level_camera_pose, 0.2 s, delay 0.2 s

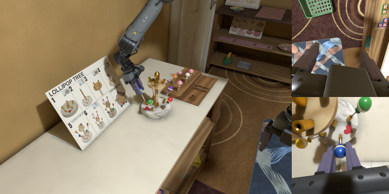R -29 687 1049, 41 91 -5, -40 13 -91, 26. L 376 506 445, 0 100 0, -68 0 73, 94. Base. Camera 814, 0 57 82, 100 -1 0
R493672512541591495460513409026 L594626361500600500432500573094 B500500500

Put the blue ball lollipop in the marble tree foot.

R494674512541591495460513409000
